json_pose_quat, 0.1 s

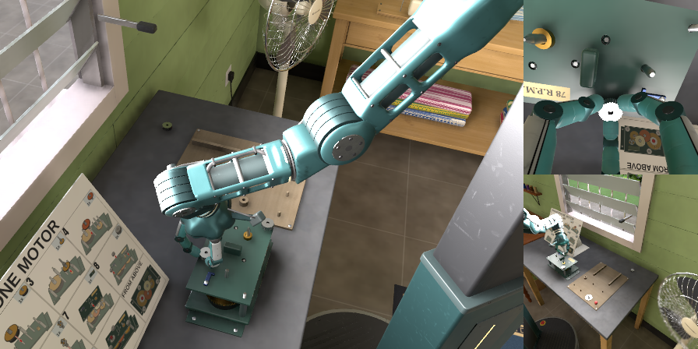R 172 416 94, 0 0 -100, -52 85 0, 19, tips 0 -18 151, 15 9 151, -16 9 151. Base. Camera -383 618 892, 63 -34 -70, -40 -91 9
{"arm": {"position": [0.172, 0.416, 0.094], "rotation": [0.001, -0.271, 0.963, -0.002], "gripper": 0.019, "thumb": [0.000, -0.018, 0.151], "index": [0.015, 0.009, 0.151], "middle": [-0.016, 0.009, 0.151]}, "base": [0.000, 0.000, 0.000]}

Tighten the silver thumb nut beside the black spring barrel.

{"arm": {"position": [0.173, 0.415, 0.095], "rotation": [-0.001, -0.358, 0.934, -0.003], "gripper": 0.021, "thumb": [0.000, -0.020, 0.151], "index": [0.016, 0.010, 0.151], "middle": [-0.017, 0.009, 0.151]}}
